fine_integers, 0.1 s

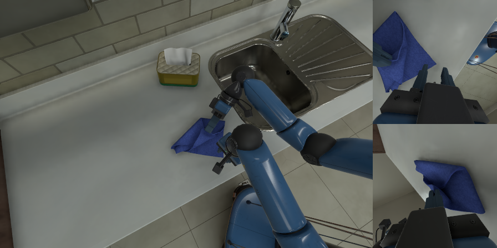R 564 -324 59, 24 69 -68, -14 -67 -73, 2. L 480 -246 49, 3 -2 -100, -83 56 -4, 36. Camera 577 -65 698, 11 -36 -93, -95 -31 1
56386,-32370,5884,-23139,2868,-2136,222,47954,-24647,4884,-14626,27591,-566,3568

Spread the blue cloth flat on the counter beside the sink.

56410,-32385,5843,-23115,2857,-2126,61,47950,-24640,4883,-14628,27596,-531,3568
